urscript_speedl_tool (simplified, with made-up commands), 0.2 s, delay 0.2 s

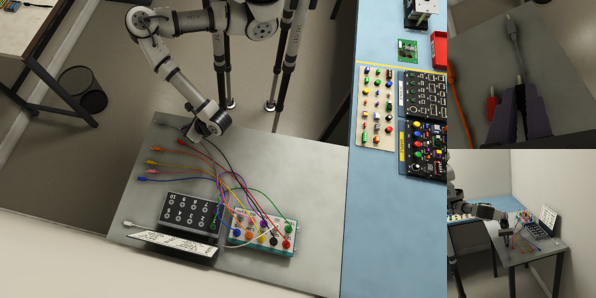R -195 912 480, -64 72 28, 44 4 90, 11. Base. Camera 952, -5 92 40, 100 5 0

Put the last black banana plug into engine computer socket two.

speedl(in_tool([-0.076, -0.194, -0.145, -0.06, -0.90, 0.26]), a=5)
rq_move(255)
set_base([0.000, 0.000, 0.00])
